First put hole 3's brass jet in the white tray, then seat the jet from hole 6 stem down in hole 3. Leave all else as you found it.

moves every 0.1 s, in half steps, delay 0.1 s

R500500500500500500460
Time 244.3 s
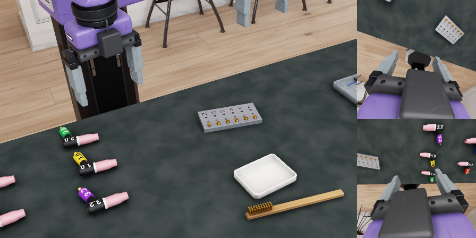C537 R465605413500600500417500445094e390538448 L538602470500600500417500445094e518515545

R508502502499498498460
R519504506494494494460
R542510513489488488466
R567514520486484485500
R594520528482480482500
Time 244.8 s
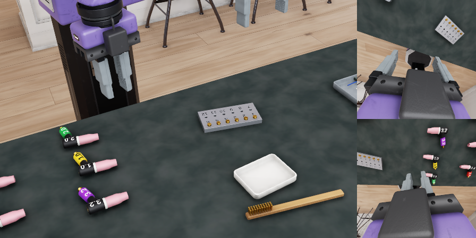C537 R470607415505600496420501440024e391539448 L538602469500600500417500445094e518515545

R615524535481480480500
R628530541480478477500
R633532543480478477500
R635534545480478477500
R635538545480478477500
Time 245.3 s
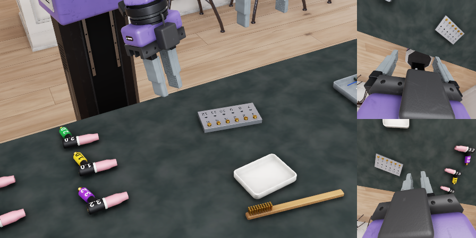C537 R495613422520597484430503429024e403541446 L538602469500600500417500445094e518515545

R631544544480478477500
R625552542480478477500
R610558536480478477500
R589562529480478475500
R561556519482480478500
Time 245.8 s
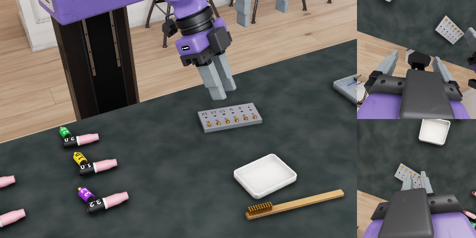C537 R519623430537590475442501419024e419547447 L538602470500600500417500445094e518515545

R536546511485482481500
R517530505490486486500
Re502500501
hold
hold
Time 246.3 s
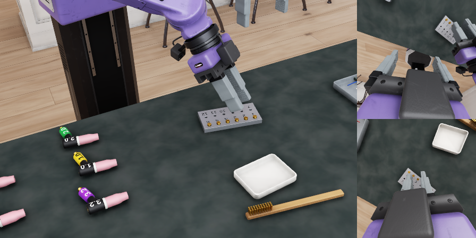C537 R523629431547584473449500414024e421549446 L538602469500600500417500445094e518515545

hold
hold
R500508500500500500493
R500516500
R499528502
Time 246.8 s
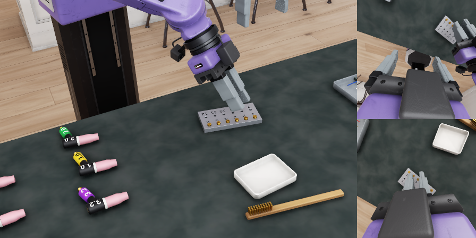C537 R524630431547584473449500414017e421550446 L538602470500600500417500445094e518515545

R501534502
R500534500
R500530500
R500522500
R500514500
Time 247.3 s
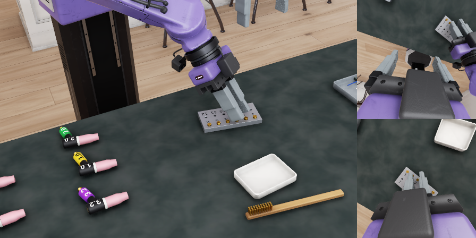C537 R524637432547584473449500414017e423552446 L538602469500600500417500445094e518515545

R500508500
hold
hold
hold
R500500500500500500494
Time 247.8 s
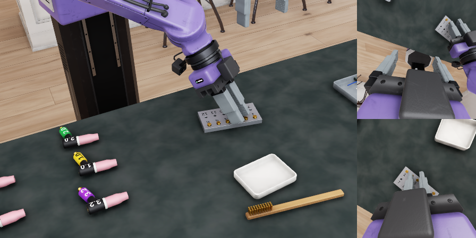C537 R524638432547584473449500414017e423553446 L538602469500600500417500445094e518515545

hold
R500500500500500500497
hold
R500500500500500500497
hold
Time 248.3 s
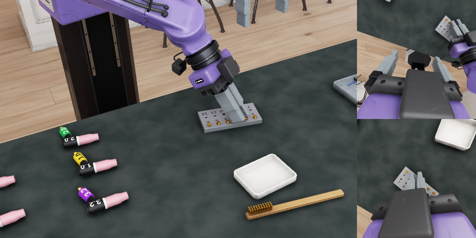C537 R524638431547584473449500414007e423553446 L538602470500600500417500445094e518515545

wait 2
R500494500
R500486500
R499470496498504499500
R502458488498508499500
R505454464500512500500
R510458438500516500500
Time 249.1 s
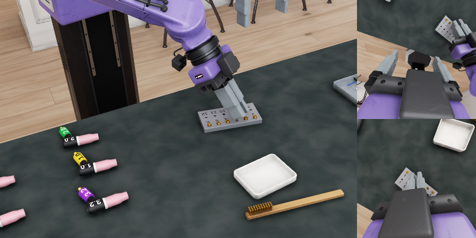C537 R524633430546584471447500415007e422550446 L538602469500600500417500445094e518515545

R515470408500518500500
R518482386500520500500
R521492370500520500500
R522498365500522500500
R519506374500522500500
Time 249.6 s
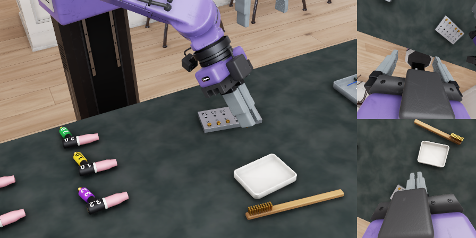C537 R527628410542584466437500423007e427557446 L538602469500600500417500445094e518515545

R516512392498520499500
R511518424498518499500
R506520452498514499500
R503516476
hold
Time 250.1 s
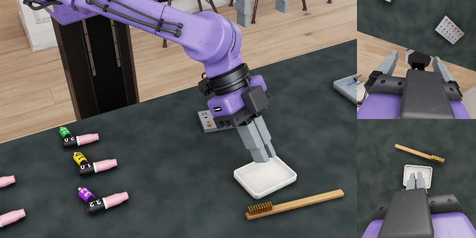C537 R530631392537584461427500431007e435566448 L538602469500600500417500445094e518515545

R501504496498502499500
hold
hold
hold
R500508500
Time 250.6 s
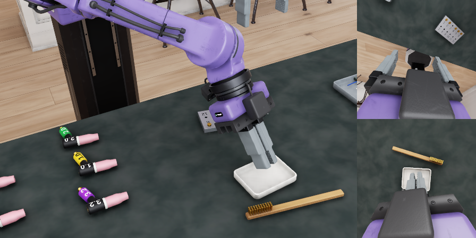C537 R530632392537584460426500432007e436567449 L538602469500600500417500445094e518515545

R500518500
R500526500
R500530500
R500526500
R500520500
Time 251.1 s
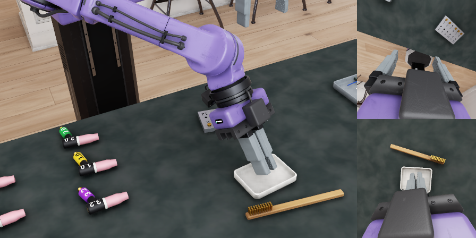C537 R530637392537584460426500432007e436569449 L538602469500600500417500445094e518515545

hold
hold
hold
hold
R500500500500500500517
hold
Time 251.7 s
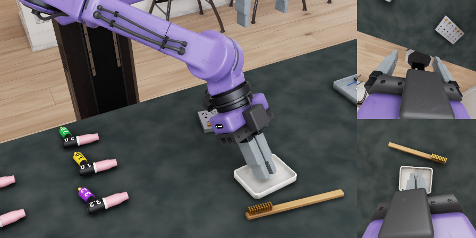C537 R530638391537584460426500432009e437570449 L538602469500600500417500445094e518515545

hold
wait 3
R498492499
R498480501
R493464510500496500500
R488454526500492500500
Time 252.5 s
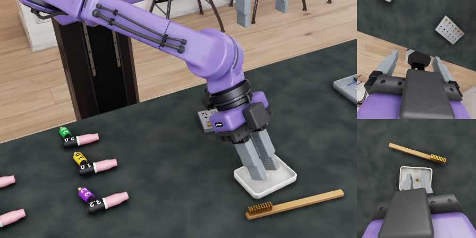C537 R530636392537584460427500432024e436568448 L538602469500600500417500445094e518515545

R474454551500488500500
R458462575500484500500
R445474598500482500500
R437486612502480501500
R433494618502480501500
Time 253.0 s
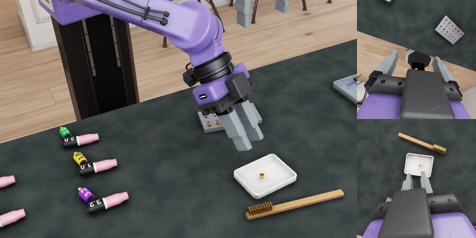C537 R522628406541583463434499425024e422555445 L538602469500600500417500445094e518515545

R435500616502478501500
R443504606502478501500
R452510590502480501500
R466516563501482502500
R479520542501486502500
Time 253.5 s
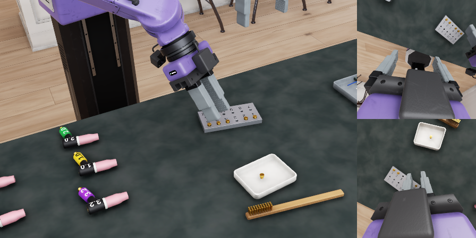C537 R511629426546583470446500416024e410547444 L538602470500600500417500445094e518515545

hold
hold
R497504503500498500500
hold
hold
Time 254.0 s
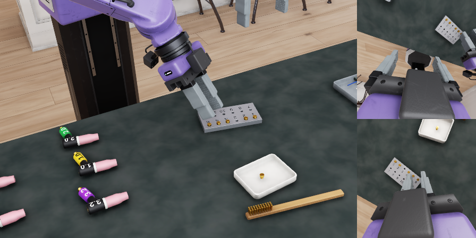C537 R510631429547584472449499414024e409547444 L538602470500600500417500445094e518515545

hold
R500510500500500500494
R499520502
R499530502
R499532502500498500500
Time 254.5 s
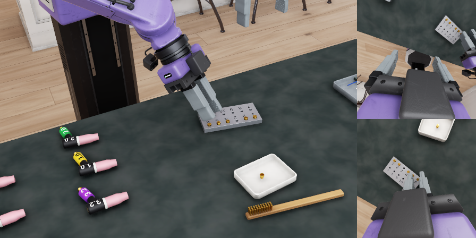C537 R509634429547584472449499414018e409548443 L538602470500600500417500445094e518515545

R500528500
R500520500
R500512500
hold
hold
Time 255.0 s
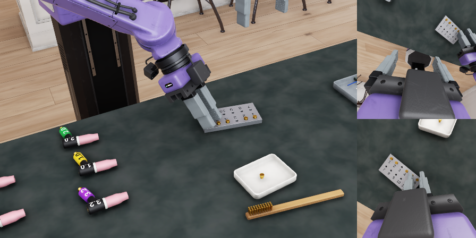C537 R509638429547584472450500414018e410550443 L538602469500600500417500445094e518515545

hold
R500500500500500500494
hold
R500500500500500500496
hold
R500500500500500500497
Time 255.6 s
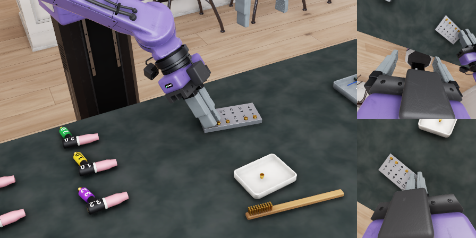C537 R509638429547584472450500414008e410550443 L538602470500600500417500445094e518515545

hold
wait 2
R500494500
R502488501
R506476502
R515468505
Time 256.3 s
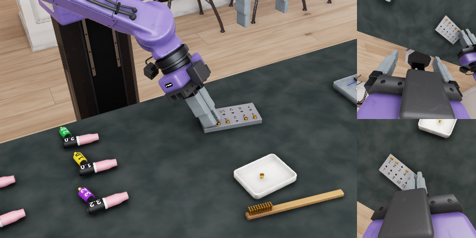C537 R509637429547584472450500414007e410550443 L538602469500600500417500445094e518515545

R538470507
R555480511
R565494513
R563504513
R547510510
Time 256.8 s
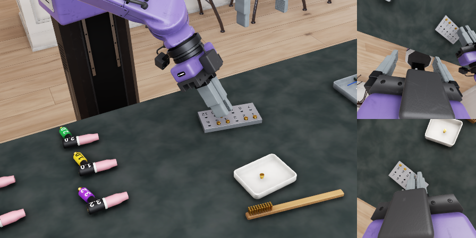C537 R518633431547584472450500414007e418550445 L538602470500600500417500445094e518515545

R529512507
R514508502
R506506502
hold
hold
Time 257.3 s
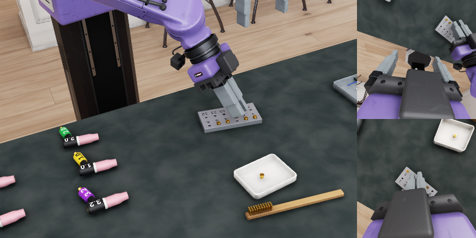C537 R523635432547584472450500414007e422551446 L538602469500600500417500445094e518515545

hold
R500504500505500506500
R500508500507502511500
R500510500507500511500
R500510500
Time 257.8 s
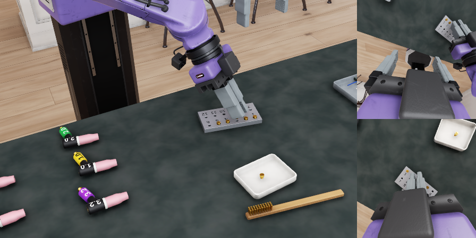C537 R523636432543586474449500414007e423552446 L538602469500600500417500445094e518515545

R500510500
R500510500
R500510500
R500508500
R500506500
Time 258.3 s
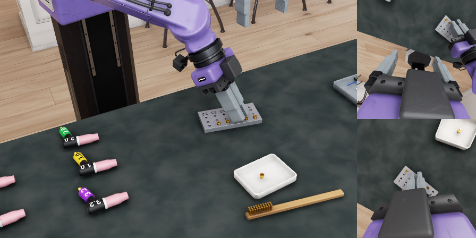C537 R523638432542587475450500414007e424554446 L538602470500600500417500445094e518515545

hold
hold
R500500500500502500509
hold
hold
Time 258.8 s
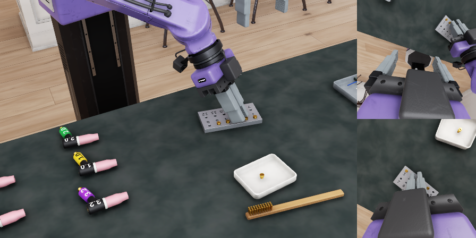C537 R523638432542587475449500414016e424554446 L538602470500600500417500445094e518515545

R500500500
R500498500
R500492500
R500480500500498500527
R500458500
R499438502
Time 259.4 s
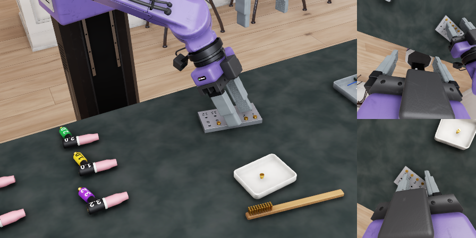C537 R523635431542587475449500414043e424552446 L538602469500600500417500445094e518515545

R499424502500500500500
R499418502
R500430500
R500448500
R500470500
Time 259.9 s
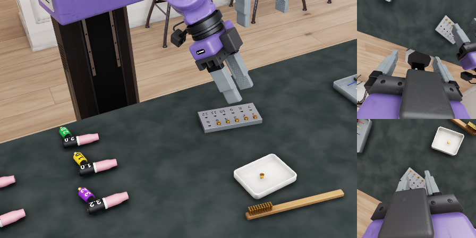C537 R523621432543587475449500414043e420546448 L538602470500600500417500445094e518515545

hold
hold
hold
hold
hold
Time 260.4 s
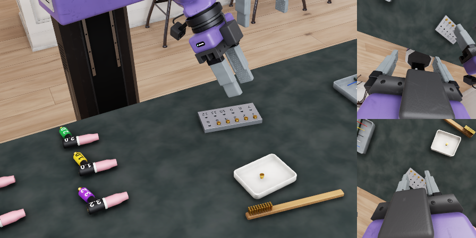C537 R523619432542587475449500414043e420546448 L538602469500600500417500445094e518515545

hold
hold
hold
hold
hold
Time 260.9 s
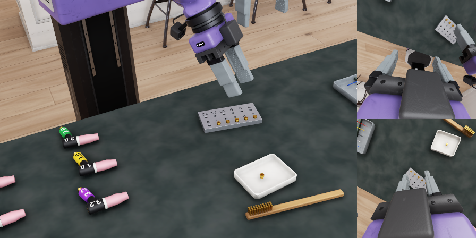C537 R523619432542587475449500414043e420546448 L538602469500600500417500445094e518515545

done
